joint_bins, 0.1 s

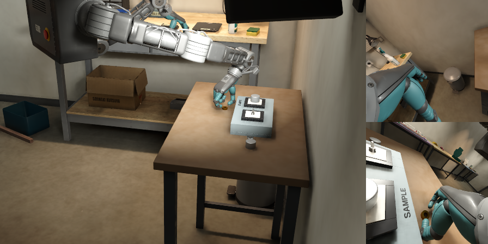R joints 71 26 -90 46 96 -107 -159, 545 -292 7, 0 -1 -100, -100 0 0, 18, tips 17 23 106, 17 70 107, 6 44 74, -10 40 66. L joints 39 15 -20 98 15 -94 21, 632 188 187, 0 0 -100, -100 0 0, 96, tips 15 12 123, 21 -106 124, 4 -106 125, -13 -107 122. Torso joints 381. Base. Camera -580 -1599 740, 52 74 -42, 82 -57 1

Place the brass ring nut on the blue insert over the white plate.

128 127 128 125 127 128 126 50 128 128 128 128 128 128 128 128 128 128 128 128 128 128 128 128 128 128 128 255 128 128 128 128 128 128 128 128 128 128 128 128 128 128 128 128
